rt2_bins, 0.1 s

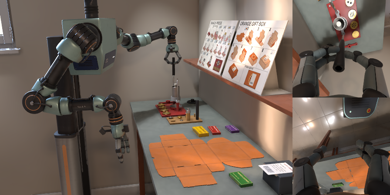R 216 -249 81, 14 0 -99, 0 100 0, 74, tips 0 -46 145, 12 45 147, -12 45 147. L 408 727 324, 6 -1 -100, -99 11 -6, 9, tips 0 14 129, 12 -12 130, -12 -13 131. Base. Camera 476 -1435 645, -12 96 -25, 99 12 -4

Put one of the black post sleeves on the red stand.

0 128 128 128 128 128 128 105 128 128 128 128 128 128 128 128 128 128 128 126 128 128 128 255 128 128 128 128 128 128 128 128 128 128 128 128
